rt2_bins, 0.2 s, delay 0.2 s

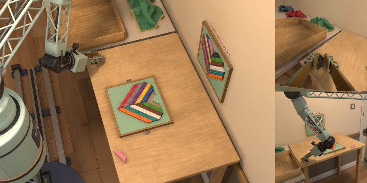R 496 472 835, 65 45 -62, 57 -82 1, 32. Camera 363 -850 2343, 15 56 -82, 95 -30 -3

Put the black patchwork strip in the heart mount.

0 128 128 128 128 128 128 255
